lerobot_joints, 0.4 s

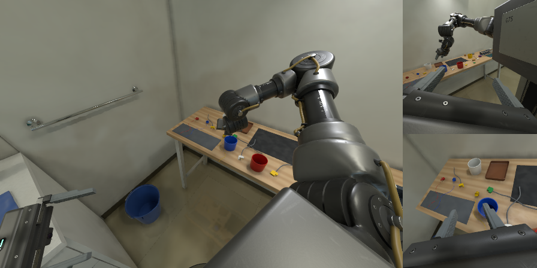R joints 122 54 -133 131 -83 -42 29, 513 -483 191, 60 -44 -66, -65 -76 -8, 59. L joints 35 37 -14 133 -64 30 -124, 345 89 287, -24 -97 -9, -91 26 -32, 110. Torso joints 699. Camera 120 -51 606, 64 -45 -63, -58 -82 0
{"right_j1.pos": 122.2, "right_j2.pos": 54.3, "right_j3.pos": -132.9, "right_j4.pos": 130.6, "right_j5.pos": -83.3, "right_j6.pos": -42.2, "right_j7.pos": 28.6, "right_grip.pos": 53, "left_j1.pos": 34.8, "left_j2.pos": 36.8, "left_j3.pos": -13.7, "left_j4.pos": 133.3, "left_j5.pos": -63.8, "left_j6.pos": 30.5, "left_j7.pos": -124.1, "left_grip.pos": 100, "t1.pos": 698.9}

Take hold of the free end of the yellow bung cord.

{"right_j1.pos": 114.6, "right_j2.pos": 24.2, "right_j3.pos": -145.9, "right_j4.pos": 131.5, "right_j5.pos": -84.0, "right_j6.pos": -30.7, "right_j7.pos": 73.0, "right_grip.pos": 35, "left_j1.pos": 34.8, "left_j2.pos": 36.7, "left_j3.pos": -13.8, "left_j4.pos": 133.3, "left_j5.pos": -63.8, "left_j6.pos": 30.3, "left_j7.pos": -124.1, "left_grip.pos": 100, "t1.pos": 699.8}
